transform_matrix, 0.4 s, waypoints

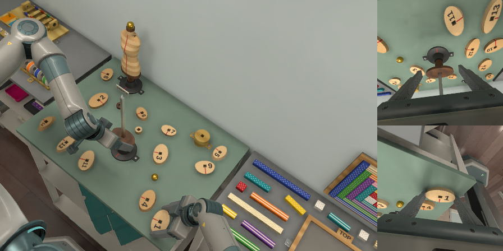R 428 -281 17, -14 50 -86, -96 -27 0, 87. L 528 12 115, 51 0 -86, -1 100 0, 112. Base. Camera 51 -503 1199, 52 27 -81, 60 -79 13
right matrix: 0.233 -0.962 -0.140 0.428 -0.825 -0.271 0.495 -0.281 -0.514 0.000 -0.858 0.017; gripper: 0.087
left matrix: -0.858 -0.011 0.514 0.528 -0.010 1.000 0.005 0.012 -0.514 -0.001 -0.858 0.115; gripper: 0.112
base: 0.000 0.000 0.000

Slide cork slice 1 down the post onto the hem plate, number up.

right matrix: 0.233 -0.963 -0.139 0.428 -0.826 -0.271 0.494 -0.280 -0.513 0.000 -0.858 0.032; gripper: 0.076
left matrix: -0.875 -0.232 0.425 0.490 -0.209 0.973 0.102 0.050 -0.438 0.001 -0.899 0.131
base: -0.001 0.000 0.000
